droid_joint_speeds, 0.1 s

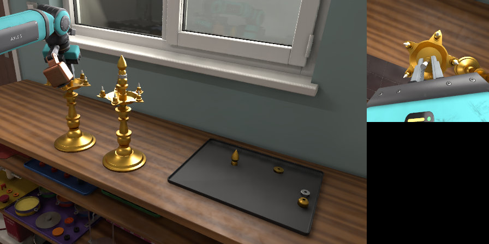R joints 7 -19 104 7 71 162, 541 -34 281, 40 7 -91, 17 -98 0, 19. Base. Camera -474 -572 622, 90 9 -42, 13 -99 6

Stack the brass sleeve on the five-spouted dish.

[0.00, 0.00, -0.01, 0.00, 0.01, 0.00, 0.60, 0.000, 0.000, 0.00]
